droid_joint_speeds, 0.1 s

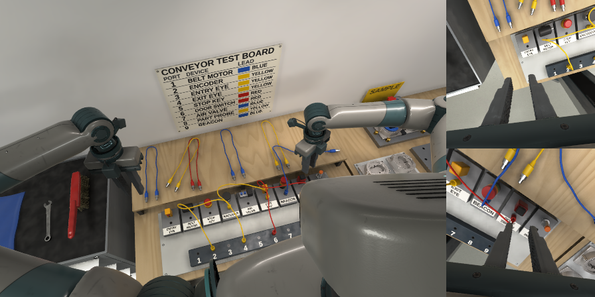R joints 67 49 -88 120 76 -91 46, 445 -249 1029, -16 -7 -98, 44 -90 -1, 30. L joints 117 65 -121 127 102 -85 47, 428 361 1210, -16 3 -99, -17 -99 0, 30. Torso joints 934. Base. Camera 78 122 1861, 54 -7 -84, -23 -97 -6

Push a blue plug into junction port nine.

[0.08, 0.07, -0.07, -0.52, 0.07, -0.10, -1.09, 0.77, 0.00, 0.00, 0.00, 0.00, 0.00, 0.00, 0.00, 0.77, 0.000, 0.000, 0.000, 0.00]
